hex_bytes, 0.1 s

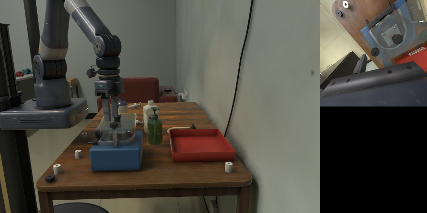R -166 214 809, -1 100 0, 29 0 96, 42. Base. Camera 414, 0 23 97, 100 2 0

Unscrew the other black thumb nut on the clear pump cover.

7FE80989E80F7F28179E9800800800
